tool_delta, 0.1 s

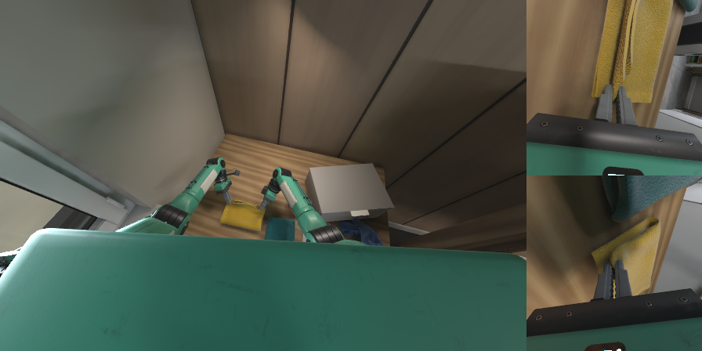R -7 864 343, -47 76 -46, -15 -58 -80, 4. L -181 866 376, 25 76 -60, -16 -57 -80, 7. Base. Head 3 58. Camera 1702, 0 85 53, 100 0 0

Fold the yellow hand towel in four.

R503497501498501500496 L498497501499499499499 B500500500 E499500
